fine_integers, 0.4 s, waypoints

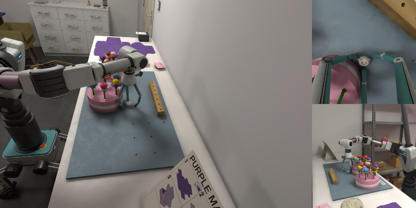R 689 -152 29, 0 0 -100, 8 -100 0, 61, tips 0 -37 200, 32 19 200, -32 19 199. Base. Camera 642 -926 652, 20 76 -62, 98 -18 11
68895,-15155,2949,31375,1262,32,6135,0,-3733,19953,3168,1861,19968,-3209,1874,19936,0,0,0

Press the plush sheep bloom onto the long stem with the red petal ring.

68891,-15178,2992,31377,1259,40,3443,0,-2182,19958,1811,1111,19972,-1964,1124,19941,0,-16,1
